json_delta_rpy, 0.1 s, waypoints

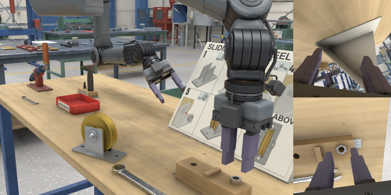R 548 -613 87, 0 0 -100, 77 -64 0, 32. L 387 -111 87, 56 -58 -59, 83 34 45, 70. Base. Camera 458 -1193 355, -14 96 -25, 99 15 1

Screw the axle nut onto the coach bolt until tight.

{"right": {"position": {"x": -0.2, "y": 1.1, "z": -12.7}, "rotation": {"roll": 0.7, "pitch": 0.1, "yaw": 0.0}}, "left": {"position": {"x": 0.6, "y": -0.2, "z": -0.2}, "rotation": {"roll": 0.2, "pitch": 0.0, "yaw": -0.1}}, "base": {"forward": 0.0, "left": 0.0, "turn_left": -0.1}}
